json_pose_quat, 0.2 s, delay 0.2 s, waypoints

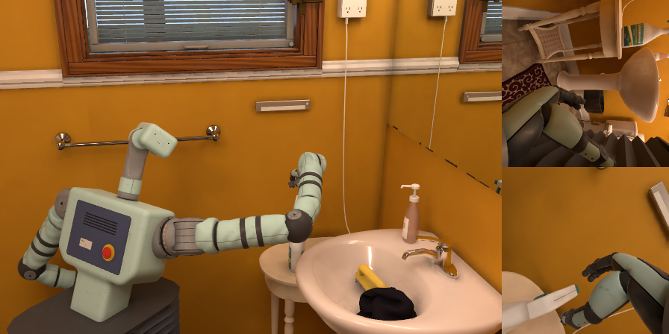R 649 -305 956, 31 8 -95, 55 80 25, 60, tips 13 3 104, 18 76 106, 4 76 105. L 258 45 605, -29 -86 41, -61 50 61, 81, tips 13 10 103, 18 -89 104, 3 -90 105. Camera -945 -1186 1700, 78 53 -34, 56 -83 0
{"right": {"position": [0.649, -0.305, 0.956], "rotation": [0.138, 0.305, 0.938, 0.090], "gripper": 0.060, "thumb": [0.013, 0.003, 0.104], "index": [0.018, 0.076, 0.106], "middle": [0.004, 0.076, 0.105]}, "left": {"position": [0.258, 0.045, 0.605], "rotation": [0.813, 0.455, -0.299, 0.210], "gripper": 0.081, "thumb": [0.013, 0.010, 0.103], "index": [0.018, -0.089, 0.104], "middle": [0.003, -0.090, 0.105]}}

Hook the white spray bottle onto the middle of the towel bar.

{"right": {"position": [0.643, -0.308, 0.954], "rotation": [0.197, 0.085, 0.973, 0.089], "middle": [0.004, 0.075, 0.105]}, "left": {"rotation": [0.812, 0.456, -0.299, 0.211], "middle": [0.003, -0.089, 0.105]}}
